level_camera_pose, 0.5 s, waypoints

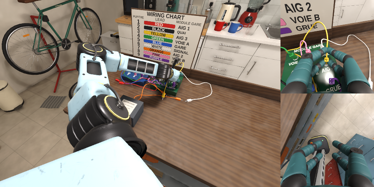R 430 339 -205, 0 100 0, 18 0 -98, 25, tips 19 -20 131, 19 20 131, -19 20 131, -19 -20 131. L 222 455 631, 57 56 60, 72 0 -69, 0, tips 18 5 131, 19 -5 132, -19 -11 131, -19 8 130. Base. Head 66 44. Camera 534, 0 69 72, 100 0 0
R607585199500600500518500402025t500500500i500500500m500500500r500500500 L556614408557556560572500431000t500500500i500500500m500500500r500500500 B500500500 E500500

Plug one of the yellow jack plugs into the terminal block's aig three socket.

R608585199500600500518500402025i500501500 L556617408557557559572500431000t500476484i500537471m500534477r500467476 E499500
